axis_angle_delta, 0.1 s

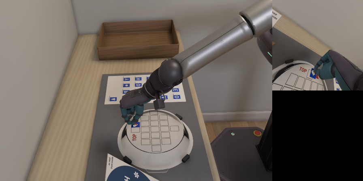R 683 318 101, 7 -1 -100, 99 -12 7, 0, tips 15 41 124, 17 53 125, 6 45 64, -10 42 57, -22 41 52. Base. Camera 636 947 750, 3 -77 -63, -100 0 -4

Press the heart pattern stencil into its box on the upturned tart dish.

position: 0.1 0.0 -0.1; rotation: 0.57 -0.80 0.19 0.2; thumb: 0.1 0.6 -0.2; index: 0.1 -0.5 -0.2; middle: 0.0 0.0 0.0; ring: 0.0 0.0 0.0; little: 0.1 0.0 0.1
base: 0.0 0.0 0.0
